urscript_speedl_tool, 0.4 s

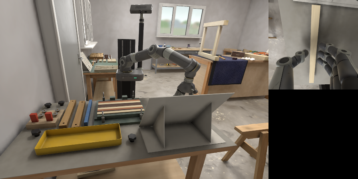R 363 466 887, -5 100 -1, -98 -6 -20, 30, tips 0 -28 176, 30 26 178, 0 25 178, -30 25 178. Base. Camera 1353, 1 37 93, 100 -3 0

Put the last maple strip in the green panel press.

speedl(in_tool([0.001, -0.001, 0.015, 0.00, 0.00, 0.00]), a=5)
rq_move(209)
set_thumb([0.000, 0.006, 0.001])
set_index([0.000, -0.005, -0.001])
set_middle([0.000, -0.006, -0.001])
set_ring([0.000, -0.006, 0.000])
set_base([0.000, 0.000, 0.000])
